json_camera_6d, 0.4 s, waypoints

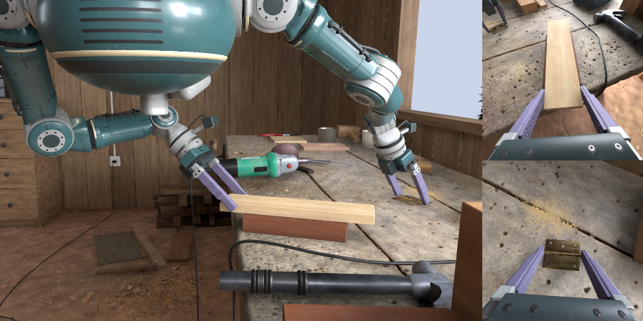R 427 87 1045, 48 78 40, 46 17 -87, 76. L -9 82 867, 69 72 -7, -28 18 -94, 70. Camera 294, 0 -98 -19
{"right": {"position": [0.427, 0.087, 1.045], "rotation": [0.749, -0.602, 0.277, 0.459, 0.170, -0.872], "gripper": 0.076}, "left": {"position": [-0.009, 0.082, 0.867], "rotation": [0.670, -0.668, -0.322, -0.277, 0.177, -0.944], "gripper": 0.070}}

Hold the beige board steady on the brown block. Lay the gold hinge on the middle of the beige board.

{"right": {"position": [0.427, 0.075, 1.042], "rotation": [0.751, -0.601, 0.273, 0.455, 0.170, -0.874], "gripper": 0.065}, "left": {"position": [-0.010, 0.082, 0.867], "rotation": [0.671, -0.668, -0.322, -0.276, 0.178, -0.945], "gripper": 0.060}}
